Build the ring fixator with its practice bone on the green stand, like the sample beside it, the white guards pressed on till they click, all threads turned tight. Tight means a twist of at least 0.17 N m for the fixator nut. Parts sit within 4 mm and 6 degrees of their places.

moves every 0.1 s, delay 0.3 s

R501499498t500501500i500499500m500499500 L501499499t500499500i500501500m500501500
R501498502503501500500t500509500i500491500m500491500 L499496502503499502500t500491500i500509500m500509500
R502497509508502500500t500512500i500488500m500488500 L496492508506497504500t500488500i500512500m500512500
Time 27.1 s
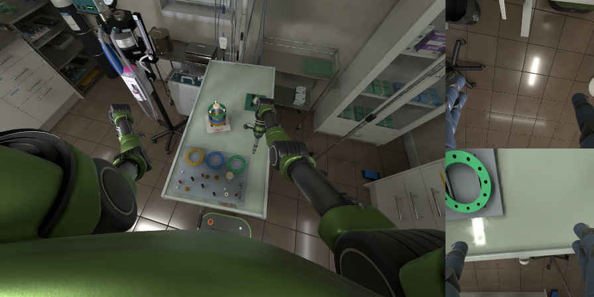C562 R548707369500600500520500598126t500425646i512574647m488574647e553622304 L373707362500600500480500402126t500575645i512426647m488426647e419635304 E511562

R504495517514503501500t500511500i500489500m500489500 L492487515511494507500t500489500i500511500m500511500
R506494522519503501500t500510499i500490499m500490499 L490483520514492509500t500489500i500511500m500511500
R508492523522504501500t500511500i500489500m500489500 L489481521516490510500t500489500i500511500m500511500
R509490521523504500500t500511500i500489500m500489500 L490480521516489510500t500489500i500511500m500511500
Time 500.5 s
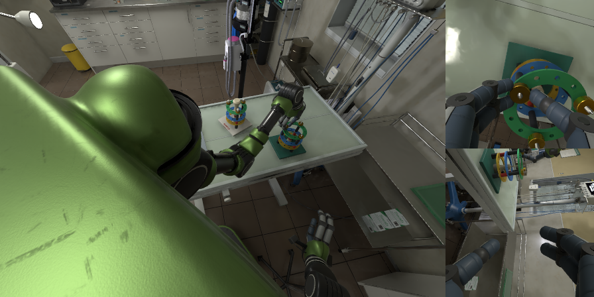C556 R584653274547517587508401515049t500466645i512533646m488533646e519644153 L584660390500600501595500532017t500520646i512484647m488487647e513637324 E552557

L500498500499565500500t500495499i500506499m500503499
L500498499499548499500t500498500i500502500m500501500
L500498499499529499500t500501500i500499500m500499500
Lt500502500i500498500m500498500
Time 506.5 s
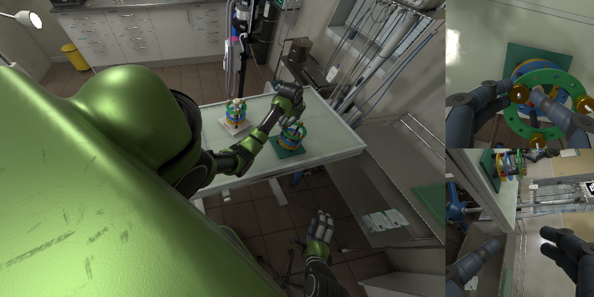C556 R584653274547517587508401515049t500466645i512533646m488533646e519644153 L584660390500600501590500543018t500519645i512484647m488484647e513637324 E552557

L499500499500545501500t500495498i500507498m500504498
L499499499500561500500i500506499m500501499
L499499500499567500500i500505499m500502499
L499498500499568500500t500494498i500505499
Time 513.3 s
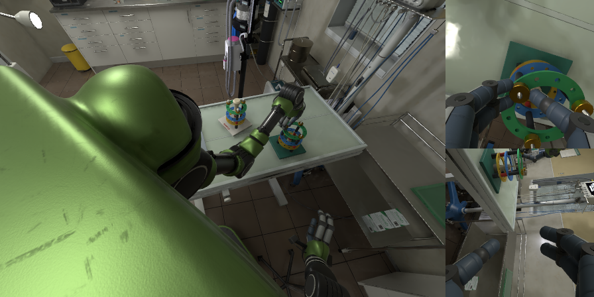C556 R584653274547517587508401515049t500466645i512533646m488533646e519644153 L584660389500600501592500539018t500520646i512484647m488487647e513637324 E552557

L500499500500568500500t500491497m500506498
L500498500499565500500t500494498i500505498m500504498
L500498499499549500500t500498500i500501500m500502500
L500498499499529499500t500501500i500499500m500499500
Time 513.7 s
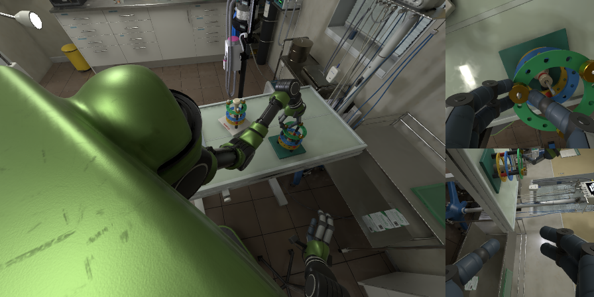C556 R584653274547517587508401515049t500466645i512533646m488533646e519644153 L584660389499600501597501474015t500518645i512484646m488487646e514633329 E552557

Lt500503500i500498500m500498500
L499499499500501500500t500504500i500497500m500497500
L499499500500478500500t500505500i500496500m500496500
L499499500500456500500t500505500i500494500m500490500
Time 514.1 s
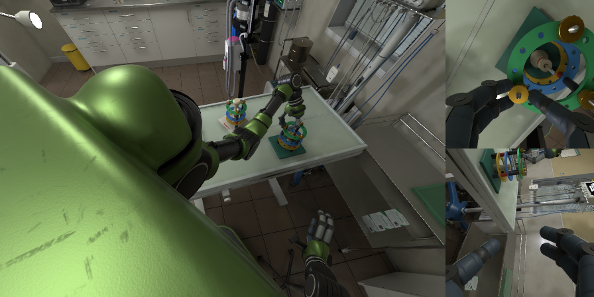C556 R584653273547517587508401515049t500466645i512533646m488533646e519644153 L584660389500600501569500428018t500519645i512483647m488486647e518625337 E552557

L499499499500439500500t500503500m500489499
L499499498500434500500t500496500i500505500m500505500
L500499498500432499500t500496500i500505500m500505500
L500499498501435499500t500496500m500505500
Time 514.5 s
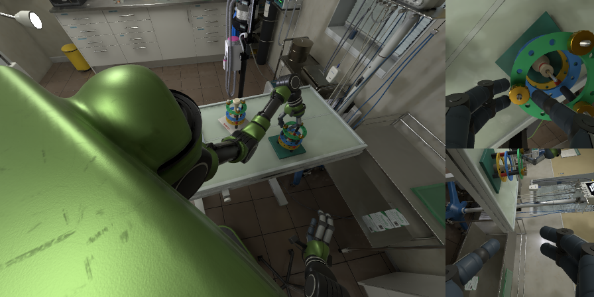C556 R583653273547517587509401515049t500466645i512533646m488533646e519644153 L584660390499600500592501462030t500525645i512478647m488478647e515630332 E552557

L501499499501452499500t500495500i500505500m500506500
L501499499501472499500i500505500
Lt500495500i500505500m500505500
L499499499500500500500t500501500i500500499m500506500
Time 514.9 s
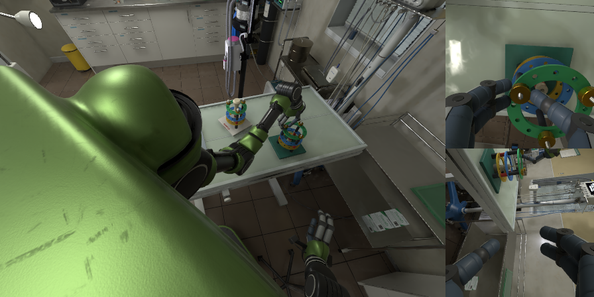C556 R584653274547517587508401515049t500466645i512533646m488533646e519644153 L584660390500600500593500536021t500520645i512483647m488483647e513637324 E552557

L499500499500522501500t500497499i500504499m500503499
L499500499500545501500t500493498i500506498m500505498
L499499499500561500500t500491497i500507498
L499499500500567500500t500491496i500508497
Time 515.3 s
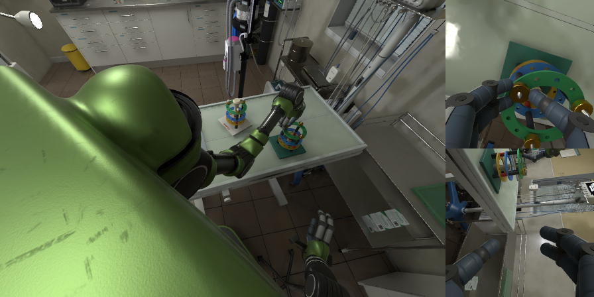C556 R584653274547517587508401515049t500466645i512533646m488533646e519644153 L584660390500600500592500539017t500520646i512483647m488487647e513637324 E552557

L499499500499568499500m500504498
L500498500499565500500t500494498i500506498m500503499
L500498499499548499500t500498500i500502500m500501500
L500498499499529499500t500501500i500499500m500499500
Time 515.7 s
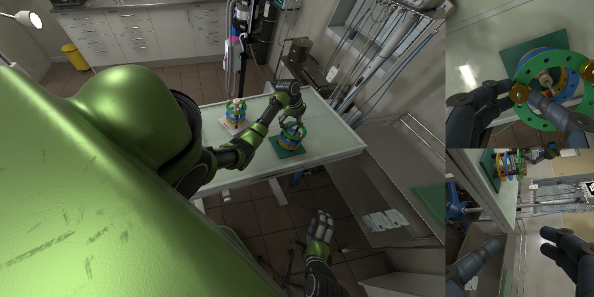C556 R584653274547517587508401515049t500466645i512533646m488533646e519644153 L584660389499600501593501464015t500517645i512484647m488488647e515631332 E552557

Lt500503500i500497500m500498500
L500498499500501500500t500504500i500496500m500497500
L500499499500478501500t500505500i500496500m500496500
L499499499500455501500t500505501i500494500m500490500
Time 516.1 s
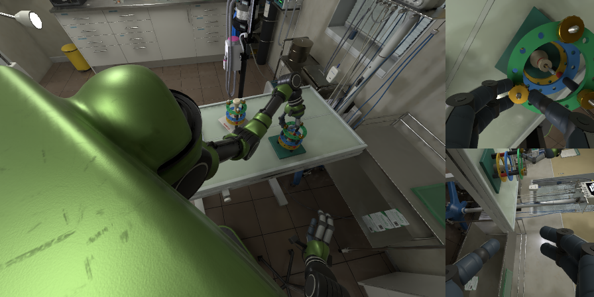C556 R584653273547517587508401515049t500466645i512533646m488533646e519644153 L584660389501600500569500427018t500519645i512482647m488486647e518624337 E552557

L499500499500439500500m500489499
L499499499500433499500t500496500i500506499m500505499
L499499499501432499500i500506500m500505500
L500499499501435499500t500494499m500505500
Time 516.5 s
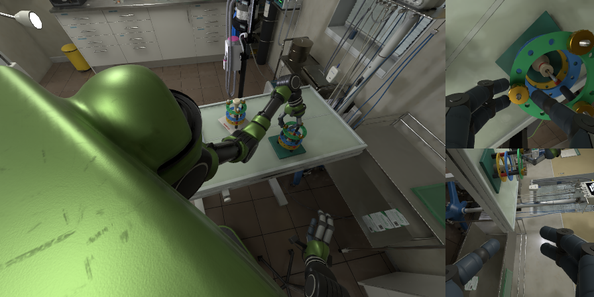C556 R583653273547517587509401515049t500466645i512533646m488533646e519644153 L584660390499600500592501462030t500524646i512477647m488478647e515630332 E552557

L500499499501453499500t500495500i500505500m500505500
L501499499501472499500t500499500i500506500m500505500
Lt500501500i500501499
L499499499500500500500t500498499i500502499m500501499
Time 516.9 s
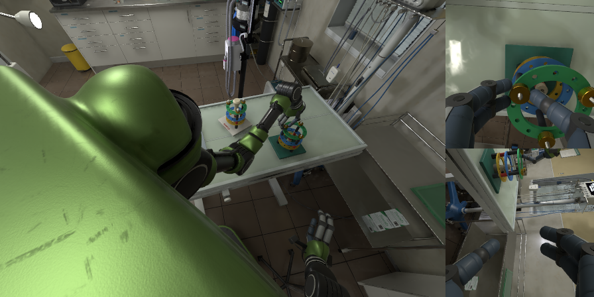C556 R584653274547517587508401515049t500466645i512533646m488533646e519644153 L584660390500600500593500536020t500519645i512483647m488483647e513636324 E552557

L499499498500522500500t500493498i500504498m500502499
L499499499500545501500t500490497i500506498m500504498
L499499499500561500500t500490497i500507498m500505498
L499499500500567500500
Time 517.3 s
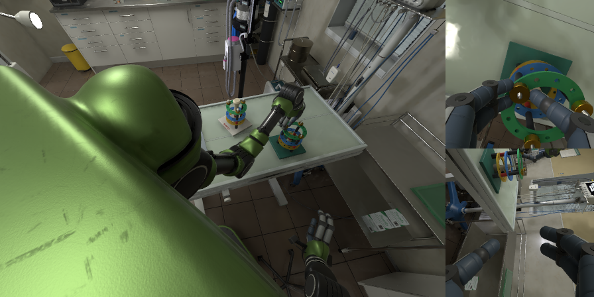C556 R584653274547517587508401515049t500466645i512533646m488533646e519644153 L584660390500600500592500539018t500519645i512484647m488485646e513637324 E552557

L499499500499568500500i500508497m500505498
L499498499499565500500t500494498i500506498m500504499
L500498499499549499500t500498499i500502499m500501499
L500498499499529499500t500501500i500499500m500499500
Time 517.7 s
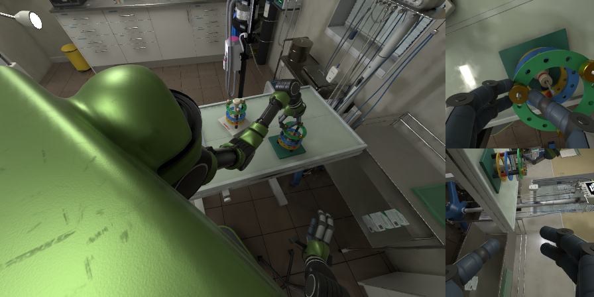C556 R584653274547517587508401515049t500466645i512533646m488533646e519644153 L584660390499600501594501465016t500518645i512484647m488485646e515631332 E552557

Lt500502500i500498500m500498500
L499499499500500500500t500504500i500497500m500497500
L499499499500478500500t500505500i500496500m500495500
L499500499500456500500t500505500i500494500m500493500
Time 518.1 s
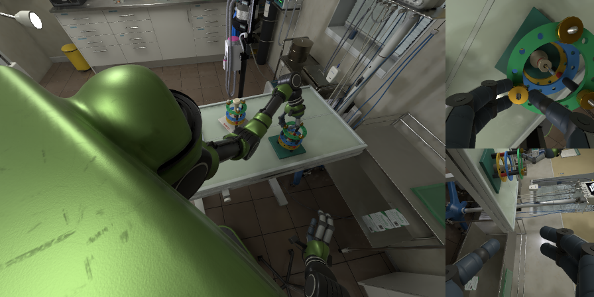C556 R583653273547517587508401515049t500466645i512533646m488533646e519644153 L584660389500600501569500427019t500519645i512482647m488484646e518624337 E552557

L499499499500439500500
L499499498500433500500t500496500i500506499m500504500
L500499498500432499500i500506499m500504500
L500499499501436499500i500506500
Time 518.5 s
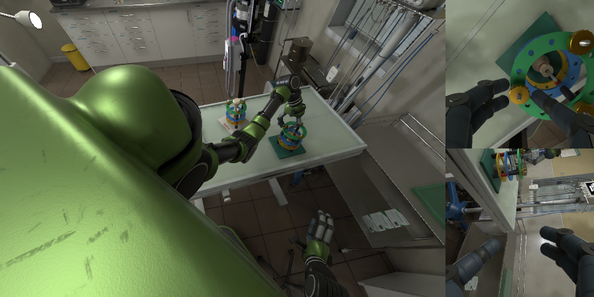C556 R583653273547517587508401515049t500466645i512533646m488533646e519644153 L584660390500600501588501453029t500524645i512478647m488479646e516627334 E552557

L501499499501453499500t500495500i500505500m500504500
L500499499501472499500t500501500i500504500m500504500
L499499499500488500500t500501500i500505500m500504500
Li500500499m500504500
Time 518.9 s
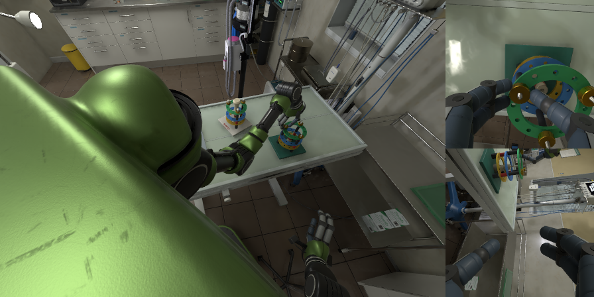C556 R584653274547517587508401515049t500466645i512533646m488533646e519644153 L584660390500600500593500536020t500520645i512483647m488482646e513637324 E552557

L500499499i500499500m500505500
Lt500499500i500501500m500501500
Lt500496499i500505499m500502499
Lt500495498
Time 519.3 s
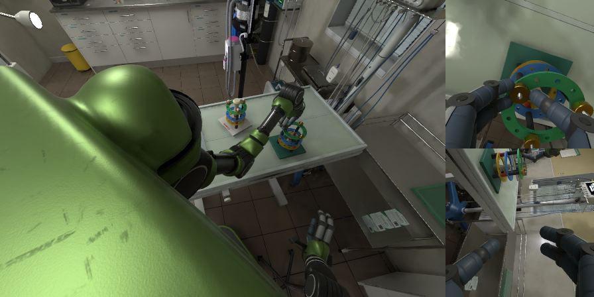C556 R584653274547517587508401515049t500466645i512533646m488533646e519644153 L584660390500600500589500546019t500521646i512485647m488485647e513637323 E552557

L499499499500504500500
L499499499500523500500t500495498i500505498m500503498
L499499499500545500500i500506498m500503499
L499499499500561500500
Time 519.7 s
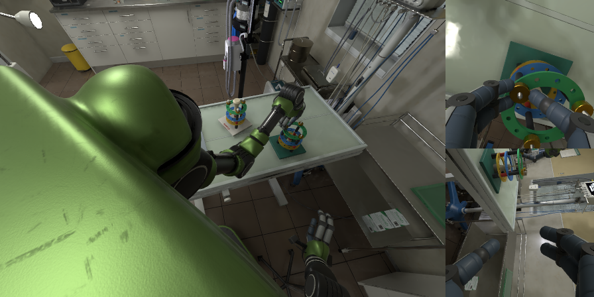C556 R584653274547517587508401515049t500466645i512533646m488533646e519644153 L584660390500600500589500545016t500519645i512485647m488486646e513637323 E552557

L499499500500566500500
L500499500500568499500t500495499i500506498m500503499
L500498500499565499500t500497499i500504498m500502499
L500498499499548499500t500499500i500501500m500501500
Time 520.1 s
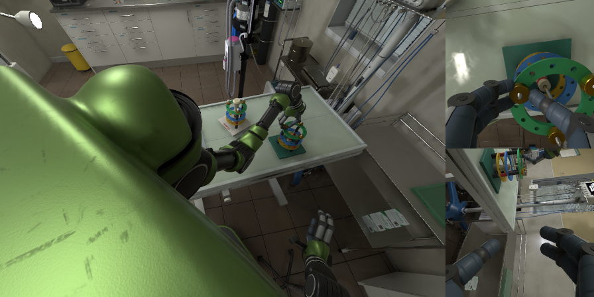C556 R584653274547517587508401515049t500466645i512533646m488533646e519644153 L584660389499600501599501484016t500519645i512486647m488487646e514633329 E552557

L500498499499528500500t500501500i500499500m500499500
L500499499500512500500t500502500i500498500m500498500
L500499499500500500500t500504500i500497500m500497500
L500499499500478500500t500505500i500496500m500496500
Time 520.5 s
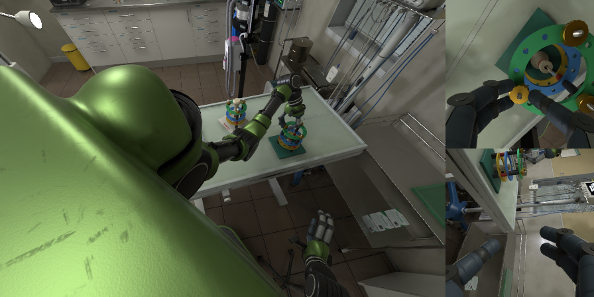C556 R584653273547517587508401515049t500466645i512533646m488533646e519644153 L584660389500600500571500429017t500519645i512485647m488486646e518625336 E552557

L499499499500455500500i500492500m500491500
L499500499500439500500i500494500m500490500
L499499499500433500500t500497500i500506499m500504500
L500499499501432499500i500506499m500504500
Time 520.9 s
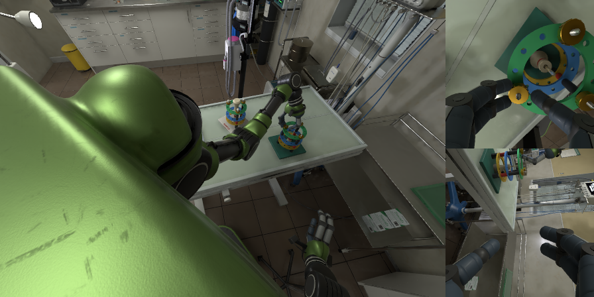C556 R583653273547517587508401515049t500466645i512533646m488533646e519644153 L584660389500600500578500437024t500523645i512481647m488482646e518625336 E552557

L500499499501436499500i500506500m500505500
L501499499501453499500t500496500i500505500m500505500
L501499500501472499500m500505500
L500500500500488500500t500496501i500500499
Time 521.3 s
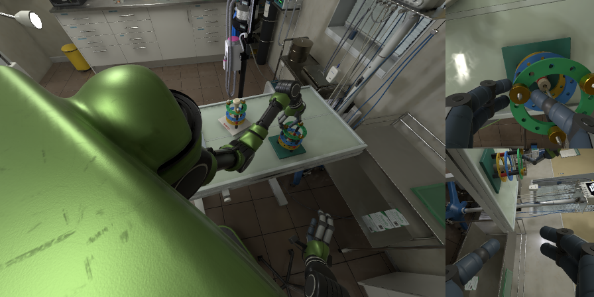C556 R584653273547517587508401515049t500466645i512533646m488533646e519644153 L584660390499600500599501513023t500522645i512483646m488481647e514634328 E552557

L500500499500500500500t500501501i500499500m500505500
L500500499500522501500t500498499i500503499m500502499
L499500499500545501500t500495497i500507498m500504498
L499499499500561500500t500495498i500506499m500502499
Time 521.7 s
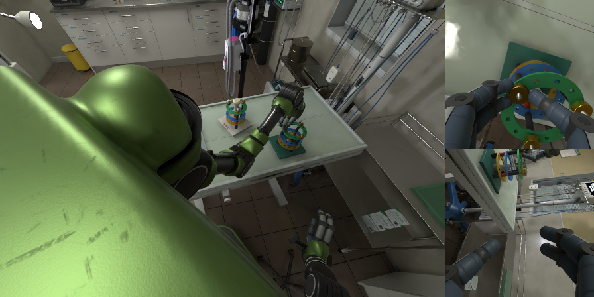C556 R584653274547517587508401515049t500466645i512533646m488533646e519644153 L584660390500600500589500545019t500519646i512483647m488485647e513637324 E552557

L499499500500567499500i500506498
L500498500500568499500t500496498m500502499
L500498499499565500500t500496499i500505499m500502499
L500498499499548500500t500499500i500501500m500501500
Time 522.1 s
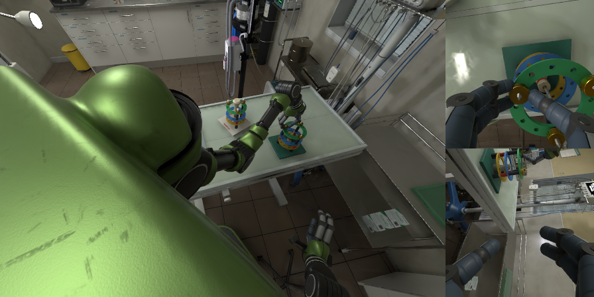C556 R584653274547517587508401515049t500466645i512533646m488533646e519644153 L584660390499600501600501494016t500518645i512485647m488486646e514634328 E552557

L500498499499529500500t500501500i500499500m500499500
Lt500503500i500497500m500498500
L500498499500500500500t500504500i500496500m500497500
L499499499500478500500t500505500i500495500m500496500
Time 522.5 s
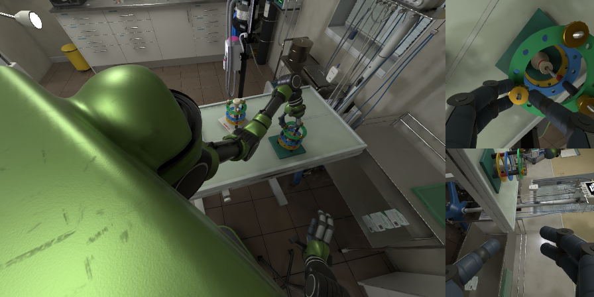C556 R583653273547517587508401515049t500466645i512533646m488533646e519644153 L584660390500600501571501429017t500519645i512484647m488485647e518625336 E552557

L499499499500455500500i500493500m500492500
L499500499500439500500m500492500
L499499499500433499500t500497501i500505500m500504500
L500499498500432499500i500505500m500505500
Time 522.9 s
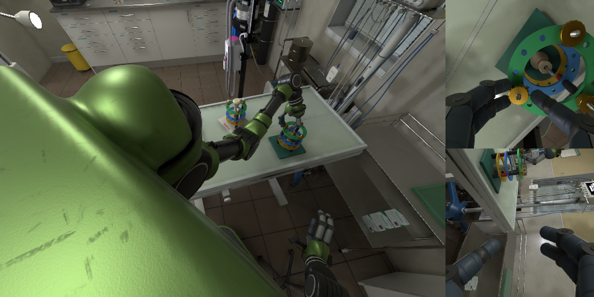C556 R583653273547517587508401515049t500466645i512533646m488533646e519644153 L584660390500600501578501437025t500523645i512480647m488482647e518625336 E552557

L500499499501436499500m500505500
L501499499501453499500t500495500i500506500m500505500
L501499499501472499500t500495500i500506500m500505500
Lt500495500i500501500m500505500
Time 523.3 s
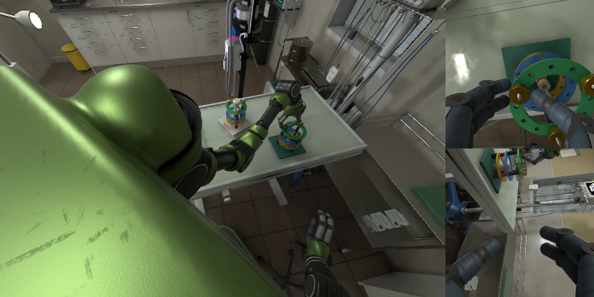C556 R584653273547517587508401515049t500466645i512533646m488533646e519644153 L584660390499600500599501513023t500521646i512482647m488482647e514634328 E552557

L499499499500500500500t500498499i500502499m500502499
L499500499500522501500t500495498i500505498m500504498
L499500499500545501500t500492496i500508497m500506497
L499499499500561500500t500491497i500508497
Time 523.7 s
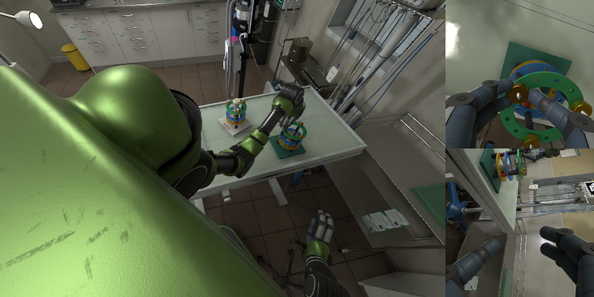C556 R584653274547517587508401515049t500466645i512533646m488533646e519644153 L584660390500600501589499545018t500518646i512483647m488484647e513637324 E552557

L499499499500567500500i500509497
L499498500499568499500
L500498500499565499500t500494498i500507498m500504499
L500498499499548499500t500498499i500502499m500501499
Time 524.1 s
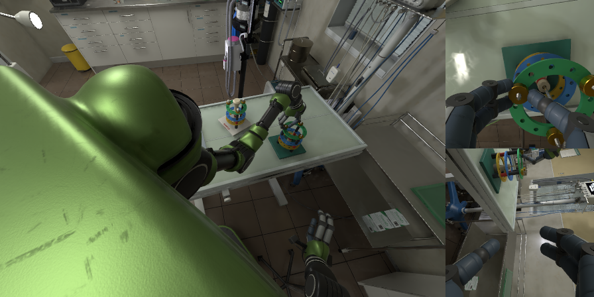C556 R584653274547517587509401515049t500466645i512533646m488533646e519644153 L584660390499600501600501494015t500517645i512484647m488486646e514634327 E552557

L500498499499529500500t500501500i500498500m500499500
Lt500502500i500497500m500498500
L499498499500500500500t500504500i500496500m500497500
L499499499500478500500t500504500i500495500m500496500
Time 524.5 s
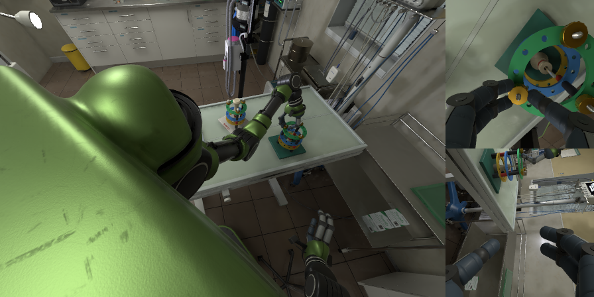C556 R583653273547517587508401515049t500466645i512533646m488533646e519644153 L584660390500600501571500429017t500518645i512484647m488485646e518625336 E552557

L499500499500455500500t500505500i500494500m500493500
L499500499500439500500t500504500
L499499498500433500500t500496501i500505500m500504501
L500499499501432499500t500496500i500505500m500504500
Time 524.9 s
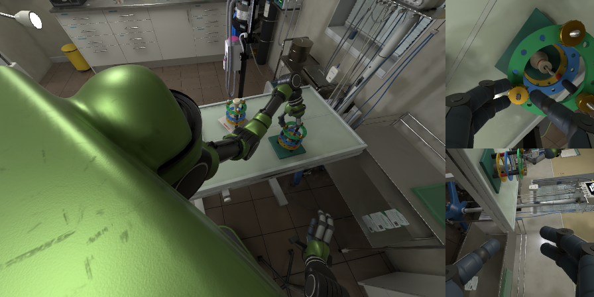C556 R583653273547517587509401515049t500466645i512533646m488533646e519644153 L584660390500600500583501444026t500522645i512479647m488480646e517627335 E552557

L500499499501436499500t500495500i500505500
L500499499501453499500t500494500i500506500m500506500
L500498499501472499500t500499500i500505500
Li500506500
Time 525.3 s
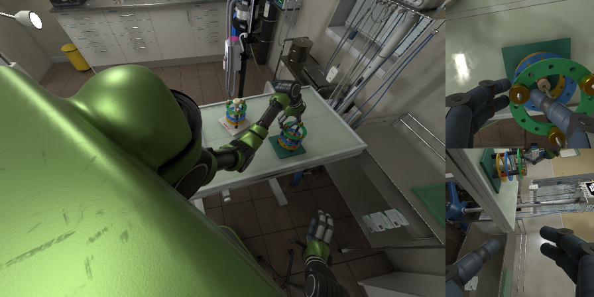C556 R584653274547517587508401515049t500466645i512533646m488533646e519644153 L584660390499600500598501522021t500520646i512482647m488482647e513636326 E552557

L500499499500500500500t500497499i500502499m500501499
L500500499500522500500t500492497i500503498m500503498
L500500499500545501500t500489496i500505497m500505497
L499499499500561500500
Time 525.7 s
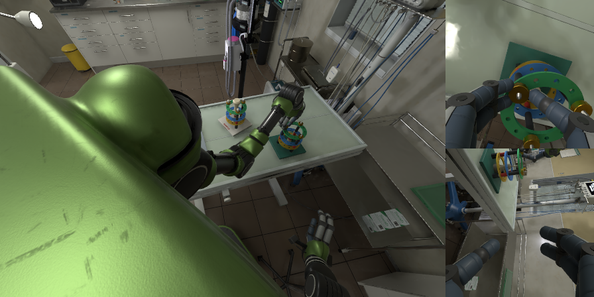C556 R584653274547517587508401515049t500466645i512533646m488533646e519644153 L584660390500600501590500545018t500520646i512485647m488484647e513637324 E552557

L499499499500567500500i500507498m500506498
L499498500499568500500i500507498
L499498500499565500500t500494498i500505498m500505498
L499498499499548499500t500498499i500502499m500502499
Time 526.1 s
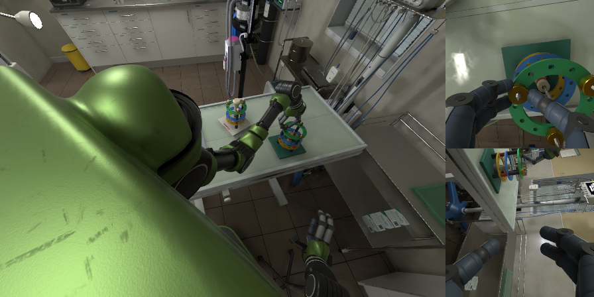C556 R583653274547517587509401515049t500466645i512533646m488533646e519644153 L584660390499600501600501494016t500517645i512484646m488484646e513634327 E552557

L499498499499529499500t500501500i500499500m500499500
Lt500502500i500498500m500498500
Lt500503500i500497500m500496500
Lt500504500i500495500m500496500
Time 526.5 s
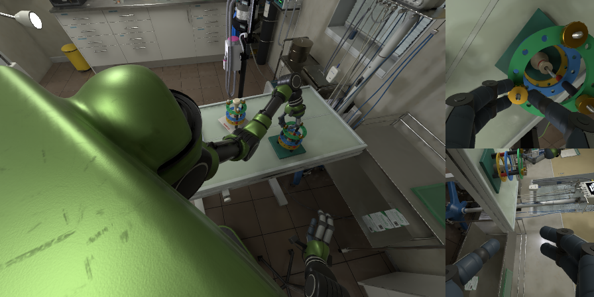C556 R583653273547517587508401515049t500466645i512533646m488533646e519644153 L584660389500600501571500429018t500518645i512483647m488483646e518625336 E552557

Lt500506500i500494500m500495500
Lt500504500m500496500
hold
L500499499500497500500
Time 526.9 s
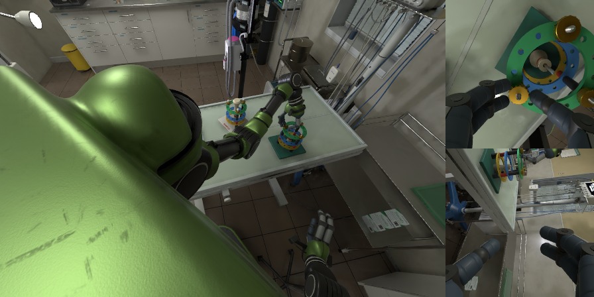C556 R583653273547517587508401515049t500466645i512533646m488533646e519644153 L584660390500600500568500427026t500522645i512479647m488479646e519624337 E552557

L500500499500478500500
L499500499500455500500
L499500499500439500500
L499498498501433500500t500497500i500504500m500504500
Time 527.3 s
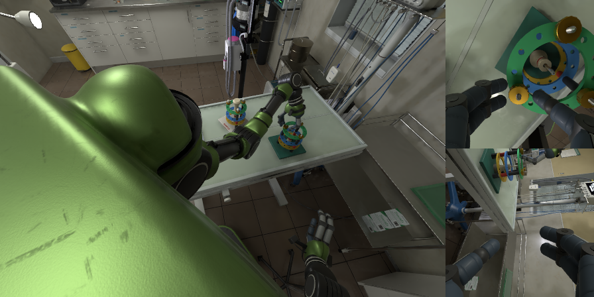C556 R583653273547517587509401515049t500466645i512533646m488533646e519644153 L584660390500600500573500432031t500525645i512477647m488476646e518625336 E552557

L500498498501433499500t500496500i500505500m500505500
L500499499501436499500t500496500i500505500
L500499499501452499500t500496500i500505500m500505500
L501499499501472499500t500496500i500505500m500505500
